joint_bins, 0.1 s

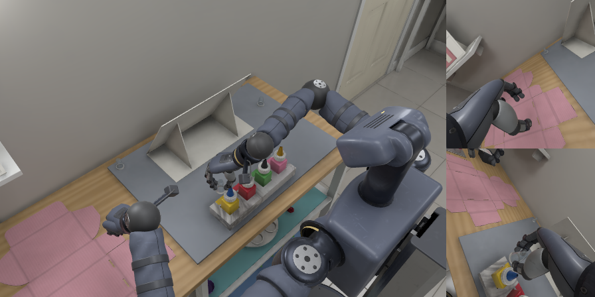R joints 96 5 -84 108 62 -82 72, 427 143 1062, 1 0 -100, 84 55 1, 17, tips 16 29 124, 24 61 125, 6 61 125, -10 42 56, -22 42 51. L joints 102 94 -80 119 80 -79 34, 442 441 1113, 1 0 -100, -99 -14 0, 48, tips 15 -15 125, 24 -78 126, 6 -78 125, -10 -41 66, -21 -39 59. Torso joints 695. Base. Camera -85 600 1985, 50 -45 -74, -67 -74 1

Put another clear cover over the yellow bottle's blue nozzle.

126 134 127 134 128 130 125 5 128 128 128 128 128 128 128 128 128 128 128 128 128 128 128 127 129 127 128 127 130 128 126 128 128 128 128 128 128 128 128 128 128 128 128 128 128 128 130 128 128 128
